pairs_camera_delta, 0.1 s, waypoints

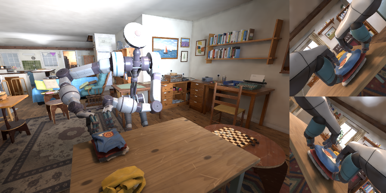R -346 232 873, 35 90 -26, 71 -44 -55, 41, tips 21 26 153, 30 87 155, 6 88 154. L -248 210 940, 35 90 -26, -11 32 94, 37, tips 21 -29 153, 30 -87 154, 6 -87 154. Base. Camera 1308, -2 -96 -27

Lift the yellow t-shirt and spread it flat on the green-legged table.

R: position x=-5 y=-11 z=+2 rotation rx=+1.5 ry=-0.3 rz=+1.0 grip=+1 thumb thumb_x=+0 thumb_y=+0 thumb_z=-1 index index_x=+0 index_y=+3 index_z=+0 middle middle_x=+0 middle_y=+3 middle_z=+0 | L: position x=+0 y=-11 z=+2 rotation rx=+1.4 ry=-0.4 rz=+0.9 grip=+5 thumb thumb_x=+0 thumb_y=+4 thumb_z=+0 index index_x=+0 index_y=-3 index_z=+0 middle middle_x=+0 middle_y=-3 middle_z=+0 | base forward=+1 left=+0 turn_left=+0.0
